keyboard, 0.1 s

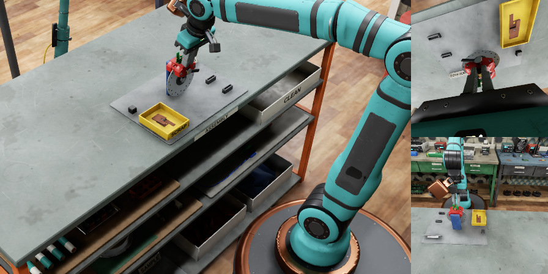R -13 918 1345, -20 96 18, -67 0 -74, 10. Camera 1071, 3 67 74, 100 -4 0

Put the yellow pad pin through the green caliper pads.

> x10
